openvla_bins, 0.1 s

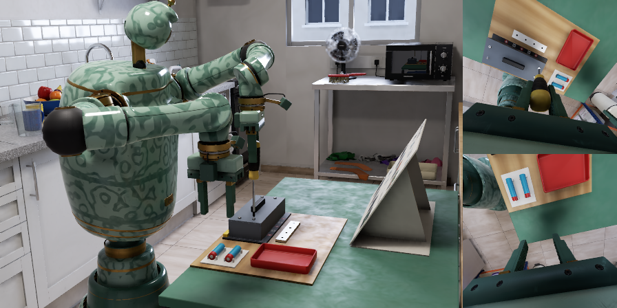R -30 120 1156, 4 97 24, 92 6 -38, 50. L 58 6 1377, 4 98 19, -18 19 -96, 29. Base. Camera 568, -3 -97 -24

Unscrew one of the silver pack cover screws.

128 128 128 128 128 128 116 128 128 128 129 172 138 44 128 128 128
